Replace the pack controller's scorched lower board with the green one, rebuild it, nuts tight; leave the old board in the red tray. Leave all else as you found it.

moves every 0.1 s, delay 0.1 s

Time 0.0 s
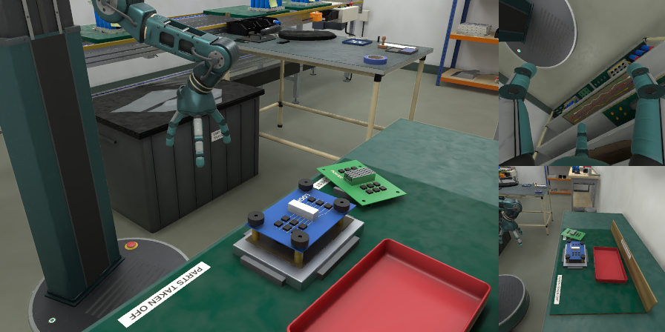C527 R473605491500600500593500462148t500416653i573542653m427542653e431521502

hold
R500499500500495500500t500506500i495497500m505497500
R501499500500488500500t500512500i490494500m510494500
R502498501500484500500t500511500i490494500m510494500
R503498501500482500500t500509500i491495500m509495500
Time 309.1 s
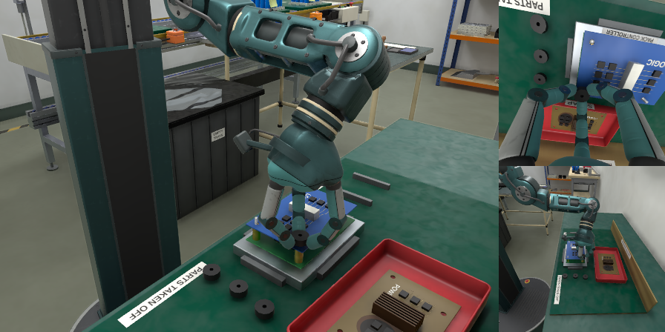C527 R522584371501600500592499539020t500482651i515509652m484509651e486512420

R500499500501555500500
R500499500501555500500
R500499500500555500500
R500499500500555500500
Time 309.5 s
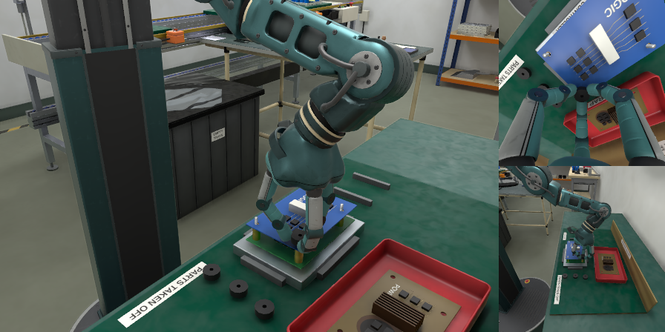C527 R522584371500600500594500467020t500482651i515509652m484509651e494501407

R500499500500554500500
R500499500500554500500
R500499499500555499500
R500499499500555499500
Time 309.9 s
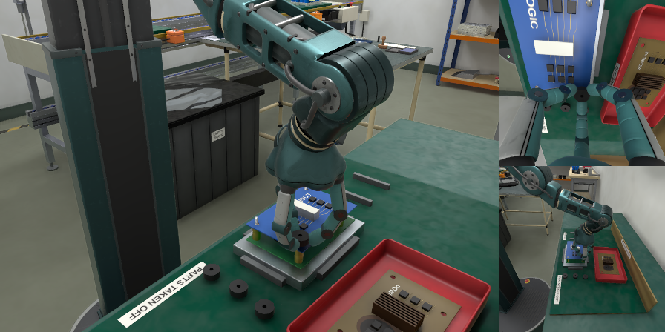C527 R522584371499600499540500408020t500482651i515509652m484509651e490499401

R500499500500555499500
R500499500500555499500
R500499499500554500500
R500499500500554500500
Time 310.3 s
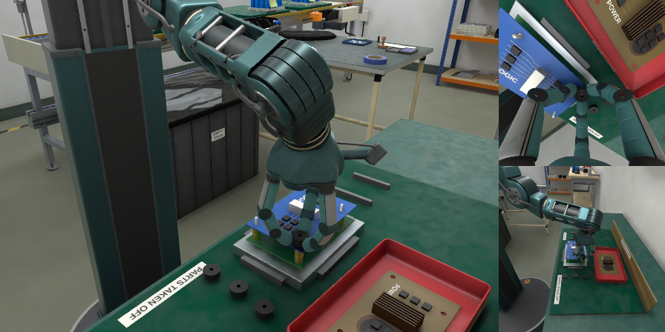C527 R522584371500600500449500414020t500482652i515509652m484509651e478510408

R499499500500555499500
R499499500500555499500
R499499500500555500500
R499499500499554500500t500507497i491494495m509495496
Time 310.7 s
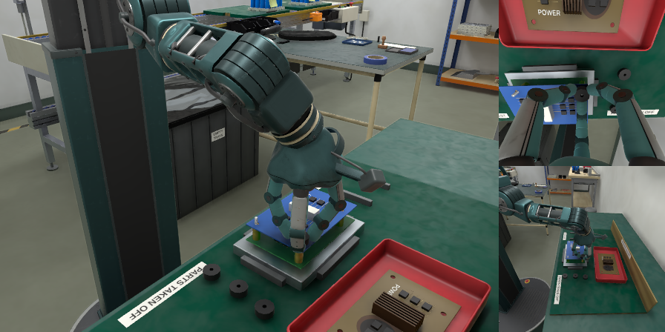C527 R522584371500600501402500480020t500482652i515509652m484509651e469518420

R499499500499552500500t500502499i497498499m503498499
R500499500500549500500t500499500i501500500m499500500
R500498500500531500500t500499500i501501500
R500498500499509500500t500498500i502501500m499501500
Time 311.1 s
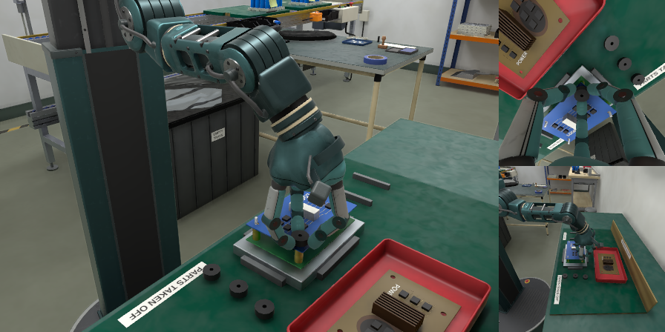C527 R522584371500600501411500546022t500480652i516509652m483510652e465522430

R500499500500484500500t500498499i502501499m498501499
R499500501500463501500t500496500i505503500m496502500
R499500500500451501500t500496500
R500500500500447500500t500496501m497502501
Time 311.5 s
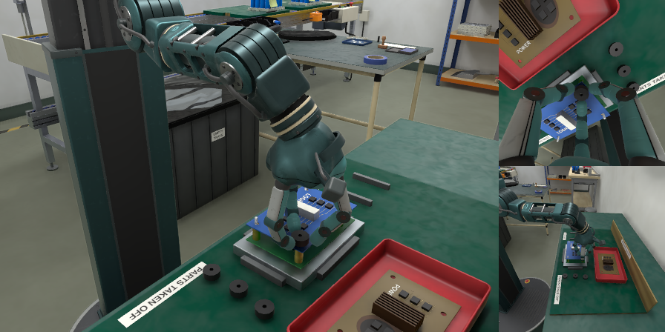C527 R522583371500600500405500530027t500478651i519511652m481511652e465522429

R501500499500445499500i502501500m498501500
R501500499501445500500
R500500499501446500500
R500500500500446500500
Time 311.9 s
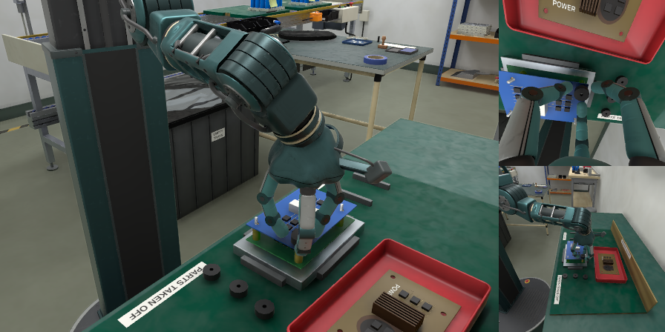C527 R522583371500600500419500442035t500474652i522513652m478513652e471517417

R500499500500445500500
R501499500500445500500
R501500500500446500500
R501500500500446501500
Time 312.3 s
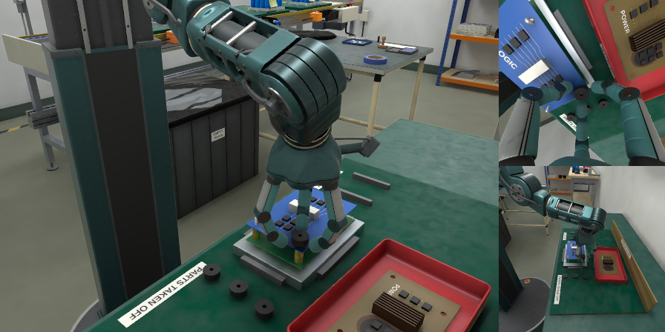C527 R522583371501600499488499401035t500474652i523513652m478513652e481507406

R501499500500446501500
R500499501500446500500
R500500501500445500500
R500500501500445501500
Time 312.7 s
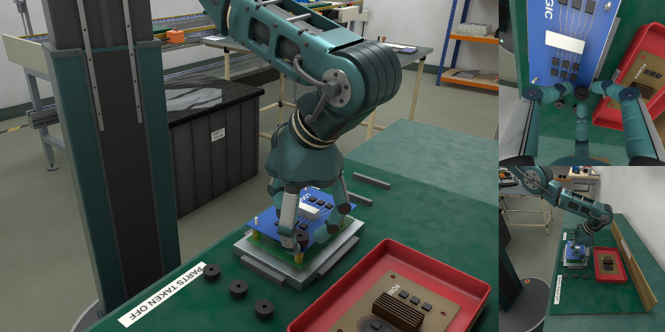C527 R522583371501600500565499424035t500474652i523513652m478513652e491499402

R500499500500446501500
R500500500500446500500
R500500501500445500500
R500500501499445500500
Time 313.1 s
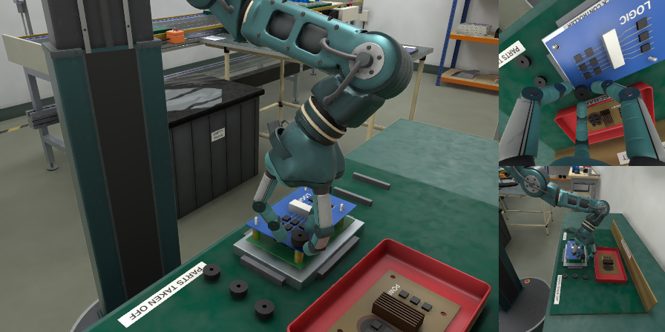C527 R522583371501600501600499496035t500474652i523513652m478513652e493503410

R500500501499446500500
R499500501500446500500
R499501501500446500500
R499501500499446500500
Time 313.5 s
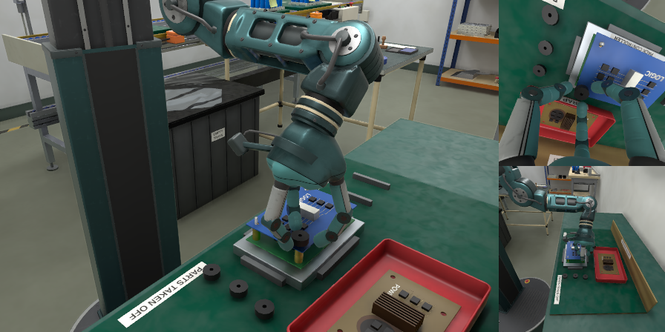C527 R522583371501600501577499564035t500474652i523513652m478513652e484514422

R499500500499445500500
R499500500500445500500
R499500500500447500500
R500500500500449500500
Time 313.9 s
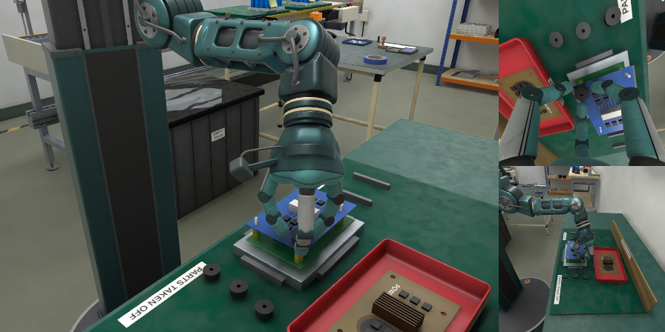C527 R522583371500600501495499600035t500474652i523513652m478513652e472521430

R500500500499460499500t500505500i496498500m504498500
R500501499499480499500
R499502499t500505500
Rt500504500i496498500m504498500
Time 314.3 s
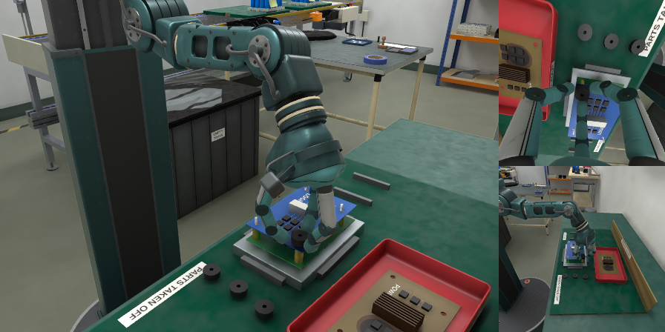C527 R522583371500600500450500587028t500478652i520511652m481511652e466522433

Rt500501500i499499500m501499500
Rt500504499i494497498m506497498
Rt500508496i490494495m510494495
R500500500500509500500t500504498i495497497m506497497
R500500500500528500500t500504498i495497497m506496497
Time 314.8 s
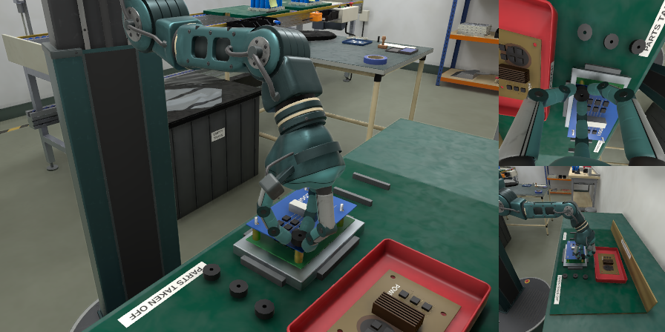C527 R522584371500600500451500587021t500482652i516509652m483510652e466522433

R500500501500543500500t500505498i494497497m507496497
R500500500500550500500t500507497i493496497m508495496
R500500500500553500500t500508497i491495496m510494495
R500500500500555500500t500509496i490494495m511493494
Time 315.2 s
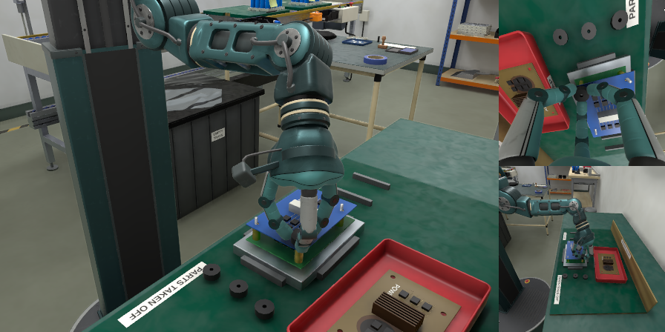C527 R522584371500600500505500600020t500482652i516509651m484509652e472521431

R501499500501555500500m512493494
R500499500501555500500
R500499500500555501500
R500499500500555501500
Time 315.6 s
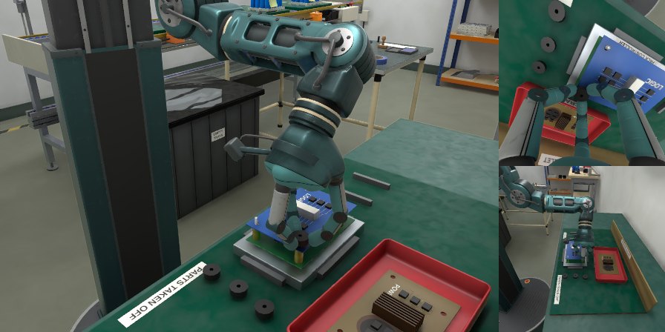C527 R522584371501600500570499571020t500482652i515509651m484509651e484514423

R500499499501555500500
R500499499501554500500
R500499500500554500500
R500499500500555500500
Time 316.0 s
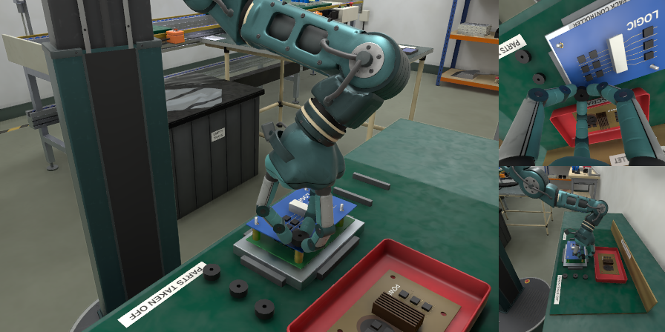C527 R522584371500600500599500486020t500482652i515509651m484509651e493503410

R500499500500555500500
R499499500500554500500
R499499500500554499500
R499499500500555499500
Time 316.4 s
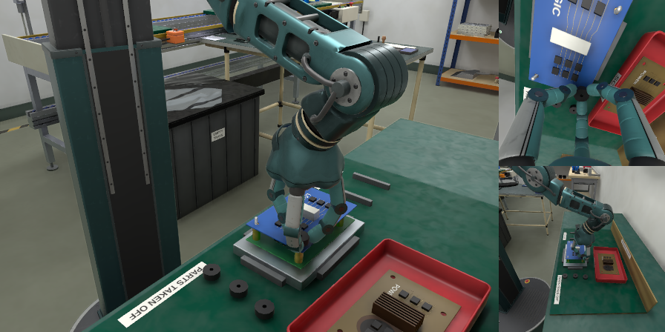C527 R522584371500600499556500417020t500482652i515509651m484509651e492498401

R500499500500555499500
R500499500500555499500
R499499500500554499500
R499499500500555500500
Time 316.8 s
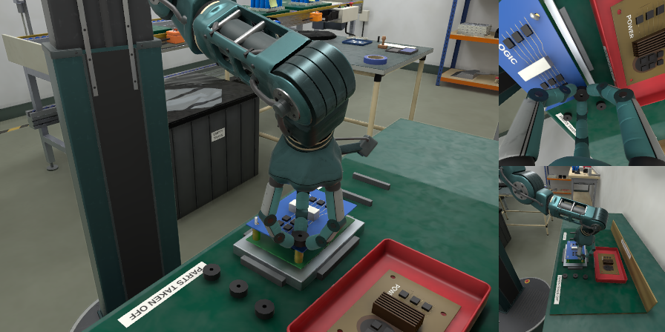C527 R522584371500600499486499401020t500482652i515509651m484509651e481507406

R500499500500555500500
R500499500500555499500
R499499500500554499500
R500499500500554500500
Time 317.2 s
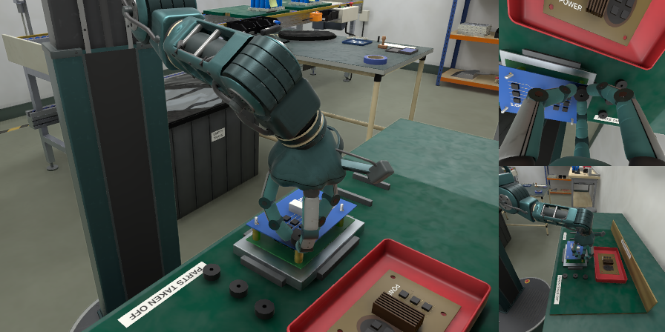C527 R522584371500600500412500453020t500482652i515509651m484509651e471517417

R500499501499554500500t500507497i493496497m508495496
R500499501499553500500t500502499i498499499m502498499
R500499500500548500500t500499500i501500500m499500500
R500498500500529499500t500499500i501501500m499501500
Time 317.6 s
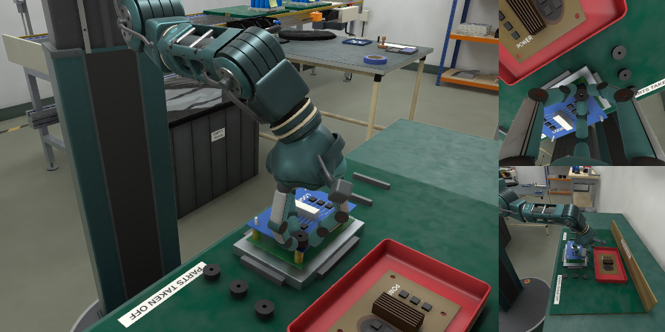C527 R522584371500600500405500532020t500481652i516509651m484509652e465522429

R500498500499507500500t500498500i502501500m499501500
R500499500500482501500t500498500m498501500
R500500501500461501500t500496500i503502500m497502500
R500500500500450500500t500496500i503502500
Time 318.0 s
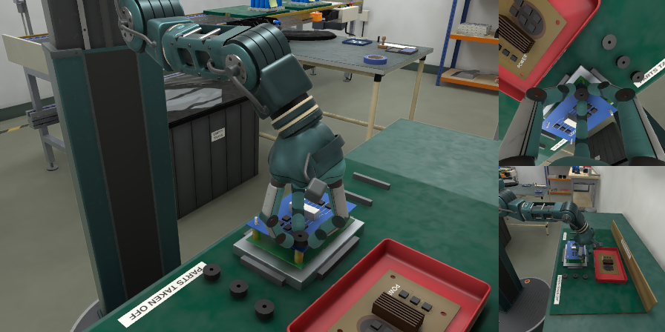C527 R522583371499600500410500544025t500479652i518510652m482511652e465522430

R500500500501446500500t500496500i504502500m497502500
R500500499501446499500
R500500499500446499500i502501500
R500500499500445500500i501501501
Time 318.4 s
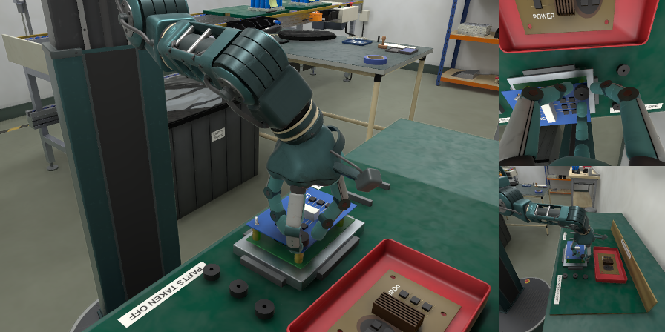C527 R522583371500600500405500468034t500475652i521512652m478513652e469518420

R501500500500445501500
R501500500500446500500
R500499500501446500500
R500499500501445501500
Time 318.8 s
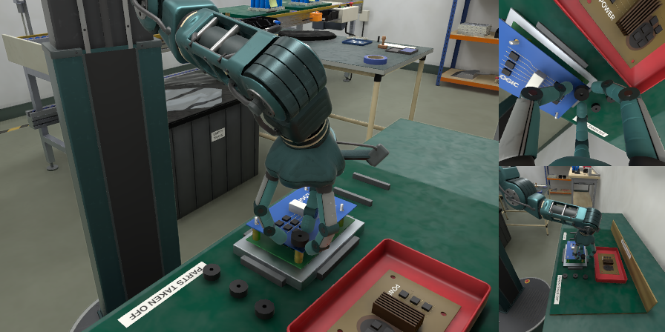C527 R522583371500600499451499413035t500474652i523513652m478513652e478510408

R501499500500445500500
R501500501500446500500
R501500501500446500500
R501499501500446500500
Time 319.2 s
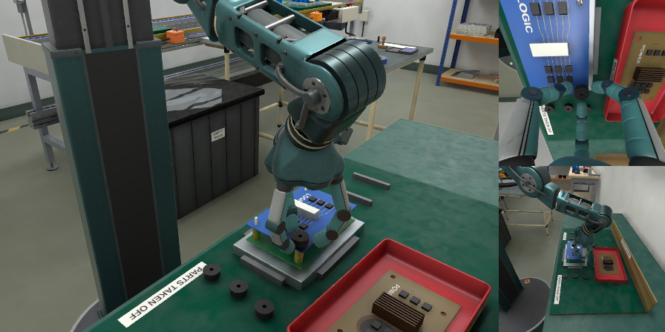C527 R522583371501600500531500405035t500474652i523513653m478513652e490499401

R500499500500446500500
R500500500499445501500
R500500501499445501500
R500500501500446500500
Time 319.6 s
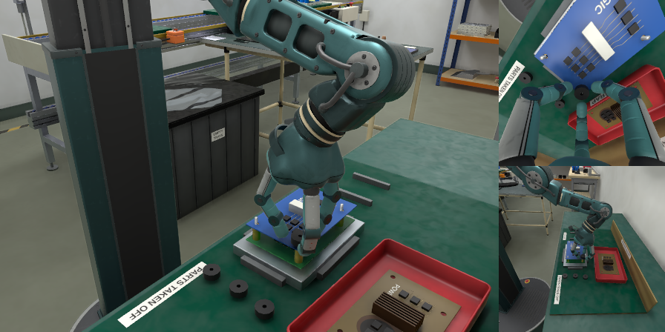C527 R522583371501600500591499458035t500474652i523513653m478513652e494501407

R499500501500446500500
R499501501499446500500
R499501500499446500500
R500500500500445500500
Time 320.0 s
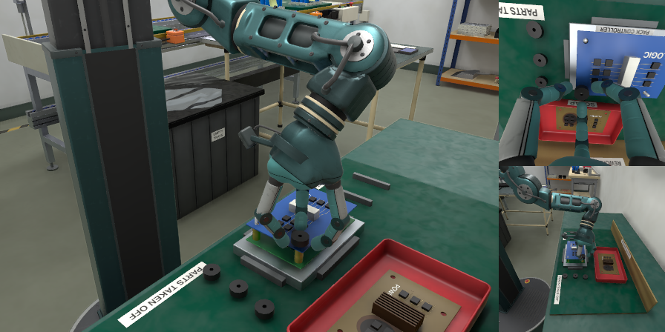C527 R522583371501600500588499548035t500474652i523513653m478513652e487512420

R499500501500445500500
R499500501500446500500
R499500500499447500500
R500500500499447500500
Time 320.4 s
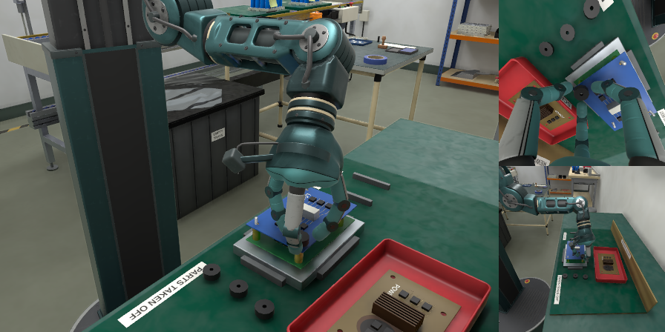C527 R522583371500600501523499597035t500474652i523513653m478513652e475519429

R499501500500449500500
R499501499500462499500t500504500i496497500m504498500
R500501499499482499500
R500501500i495497500
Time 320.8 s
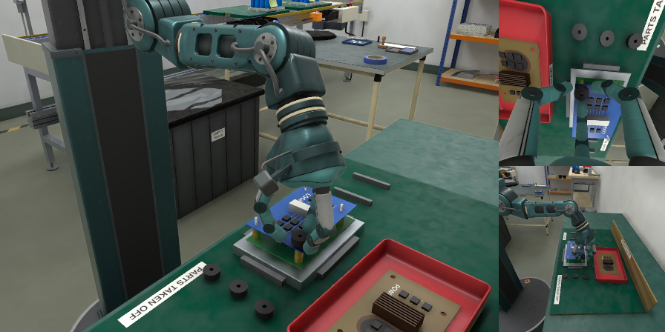C527 R522583371500600500454500589034t500475652i522513653m478513652e467522433

Rt500504501i496497500m504498501
Rm503498501
Rt500501500i497498499m502499499
Rt500503498i493496497m505497497
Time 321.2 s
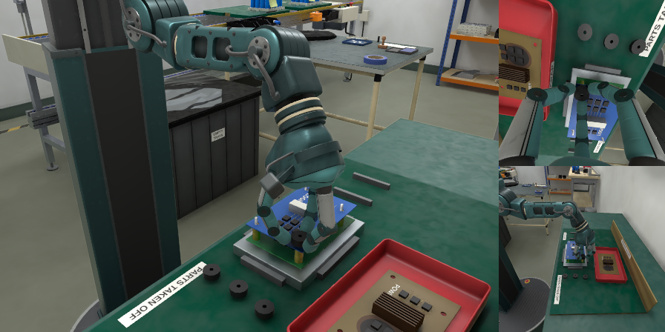C527 R522584371500600499450501587025t500479653i518510653m482510653e466523433

R500500500501510500500t500504497i493496496m506497496
R500500500501530500500t500505497i491495495m507496496
R501500500500544500500m507496496
R501499500500551501500t500506498i491495496m508495496
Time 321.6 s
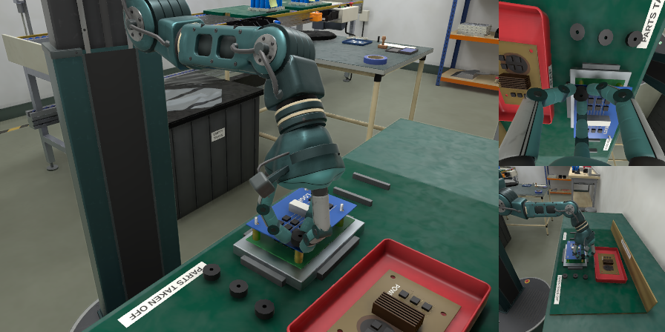C527 R522584371500600501462500592021t500480652i516509652m484509652e468522433

R501499500500554500500t500507497i490494495m509494495
R501499499500555500500t500508497i489493494m511494495
R501499499500555500500
R501499499500555500500i488493494
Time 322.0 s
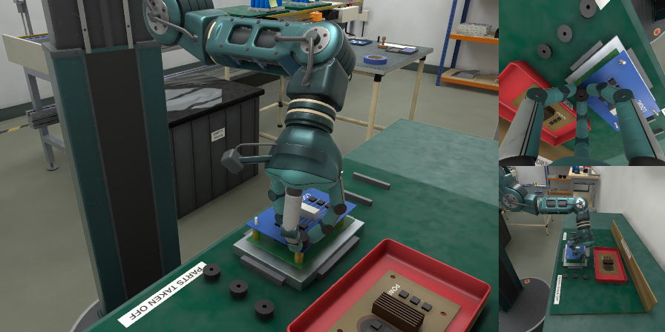C527 R522584371500600500537500593020t500481651i515509652m484509651e478518427

R501499499500555500500m511493494
R500499499501555500500
R500499499501555500500
R500499499501555500500
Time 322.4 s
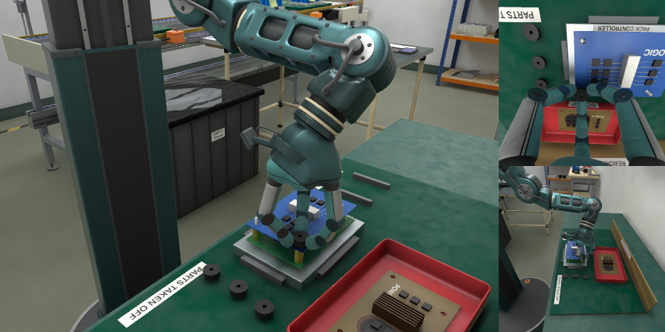C527 R522584371501600500597500525020t500481651i515509652m484509651e490509416

R500499499501555500500
R499499499501555499500
R499499499500555499500
R499499500500555499500
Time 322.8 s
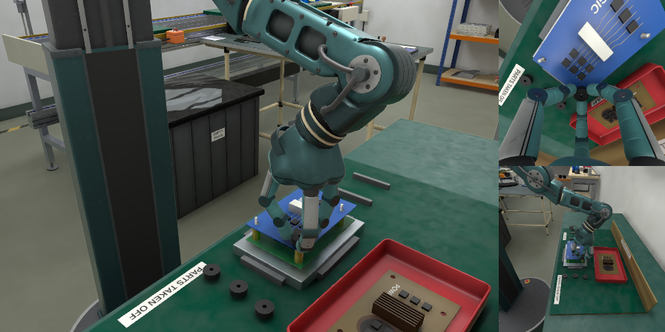C527 R522584371500600499584500445020t500481651i515509652m484509651e495498404

R499499500501556499500
R499499500501556499500
R499499500500556498500
R500499500500556498500
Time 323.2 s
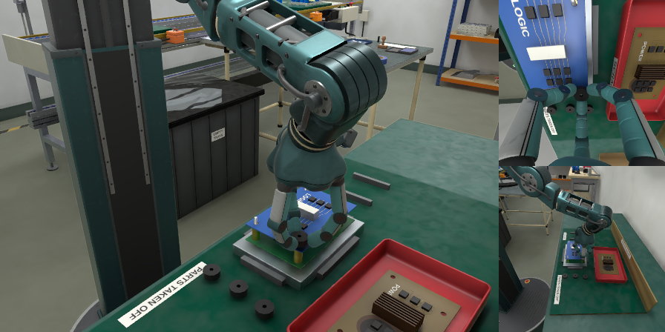C527 R522584371499600500516500401020t500481651i515509652m484509651e487501402

R500499500500555498500
R500499500500555498500
R500499500500556499500
R500499500500556499500
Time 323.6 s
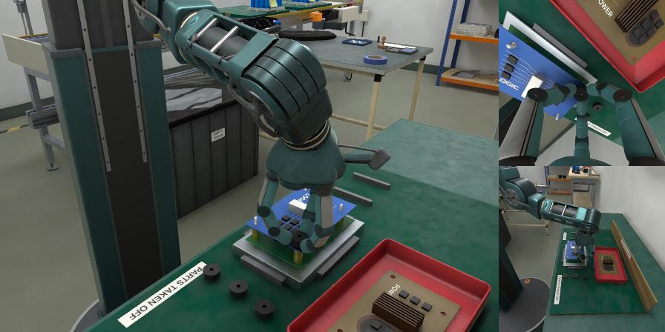C527 R522584371499600500438499421020t500481652i515509652m485509651e475512411

R500499501499556498500
R500499501498556498500
R501499501499555499500t500505498i492495496m507496497
R501499501499553499500t500501499i498499499m502499499
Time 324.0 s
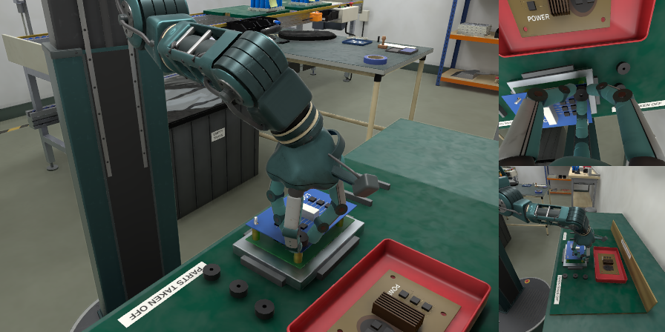C527 R522584371499600500400499493020t500481652i515509652m485509651e467520424

R501499500499547499500t500499500i501500500m499500500
R502498500499528498500t500499500i501501500m499501500
R502497500499505499500t500498500i501501500m498501500
R501498500499479500500t500497500i502501500m498501500
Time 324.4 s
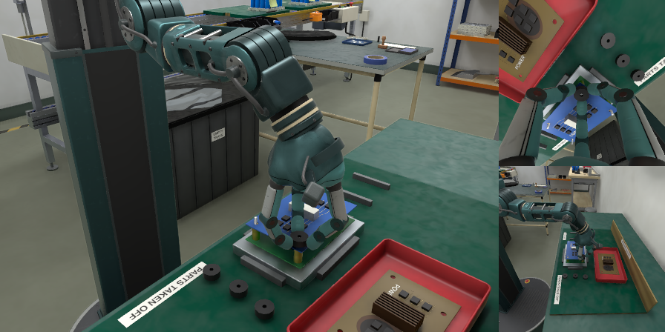C527 R522584371499600501415499552023t500480652i517510652m483510652e465522431

R500499499499460500500t500496500i504503499m496502500
R500499499500450499500t500496500i505503499m496502500
R500500499500446499500i504502500m496502500
R500500499500446500500t500498501
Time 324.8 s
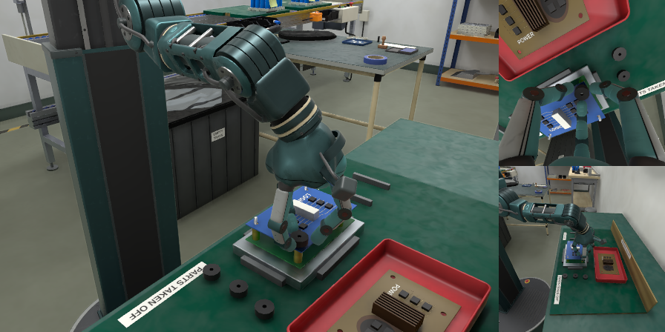C527 R522583371499600500400499507031t500476652i521512652m480512652e466521426

R500500499500446500500m498501501
R501499499501445500500
R501499500501445500500
R500500500500445500500
